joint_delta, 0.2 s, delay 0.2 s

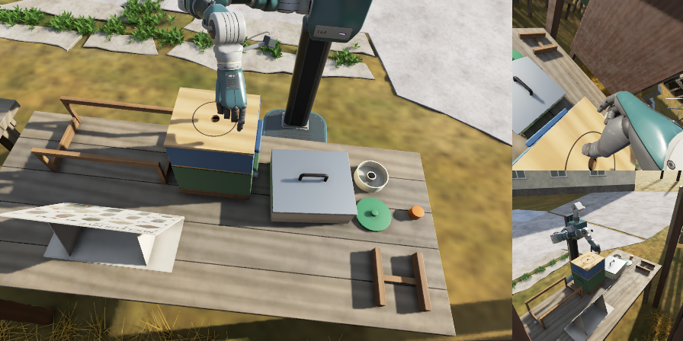R joints 115 60 -96 90 92 -75 18, 591 -280 385, -7 -2 -100, 97 22 -7, 46, tips 15 5 126, 15 88 126, 6 44 75, -10 40 66, -22 39 59. Torso joints 619. Base. Camera 1141 -216 1052, -50 0 -87, -9 99 5

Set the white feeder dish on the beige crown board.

R458436482623432565668491t500508499i500488499m500500499r500500500l500500499 T501 B500500500
